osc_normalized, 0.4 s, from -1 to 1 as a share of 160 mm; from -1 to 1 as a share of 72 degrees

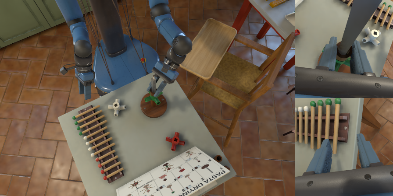R 454 -339 879, 47 -40 -79, -88 -23 -41, 48. L 640 -69 978, 27 -73 -62, -94 -35 0, 28. Base. Camera 980 -258 1859, -34 16 -93, 48 88 -3

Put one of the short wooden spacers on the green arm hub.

[0.000, 0.000, 0.000, 0.000, 0.000, 0.000, -0.02, 0.000, 0.000, 0.006, 0.000, 0.000, 0.000, -0.02, 0.000, 0.000, 0.000]
